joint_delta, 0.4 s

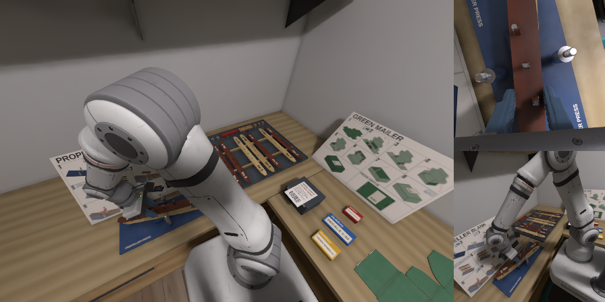R joints -50 22 119 -11 54 155, 342 278 79, -3 -28 -96, -99 13 0, 33. Torso joints 427. Base. Camera -2 117 660, 64 -28 -71, -40 -92 0

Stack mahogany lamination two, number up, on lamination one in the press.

R500511503498486503467 B500500500
